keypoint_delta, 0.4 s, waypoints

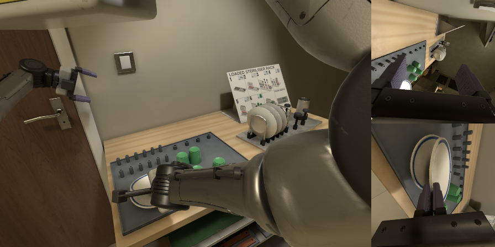R -93 375 360, -31 69 65, -30 -72 63, 5. L -387 164 695, 76 45 48, 44 -89 14, 94. Base. Camera 474, -3 45 89, 100 6 0

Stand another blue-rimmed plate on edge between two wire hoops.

R571409611533523477541535478 L499500499 B500500500
